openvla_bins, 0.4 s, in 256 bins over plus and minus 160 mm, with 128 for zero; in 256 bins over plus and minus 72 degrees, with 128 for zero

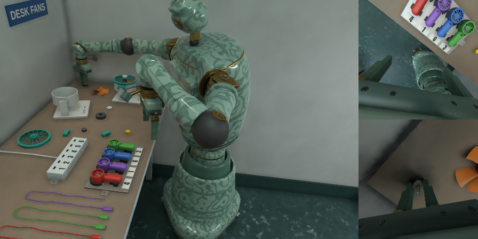R -576 -225 1630, -7 86 51, 82 34 -46, 22. L -100 24 924, -6 85 52, -32 -51 80, 110. Base. Camera 707, 7 -85 -51

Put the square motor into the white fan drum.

132 76 97 129 127 127 28 128 128 128 128 128 128 255 128 128 128
